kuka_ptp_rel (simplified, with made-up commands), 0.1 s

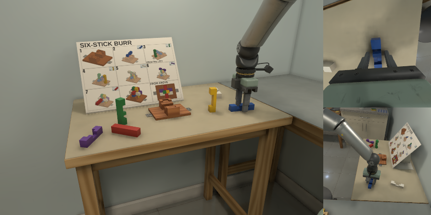R joints 2 54 -10 79 11 48 84, 653 -92 15, 0 0 -100, -99 16 0, 44. Torso joints 506. Camera -19 448 335, 89 -28 -37, -31 -95 -3

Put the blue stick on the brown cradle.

GRIP(12.6)
